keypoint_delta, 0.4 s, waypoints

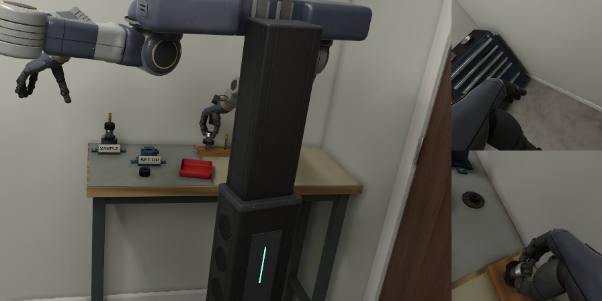R 10 620 1731, 0 100 0, -75 0 66, 21, tips 15 28 124, 24 65 125, 6 64 125, -10 40 67, -21 39 60. L -434 390 1254, 3 99 14, 97 0 -25, 96, tips 15 12 123, 21 -106 124, 4 -106 125, -13 -107 122, -28 -104 102. Base. Camera 704, 4 37 93, 99 -11 0

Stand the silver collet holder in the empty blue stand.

R500501500487499511512499488t502519494i499491497m500492496r500500495l501500496 L500500500 B500500500
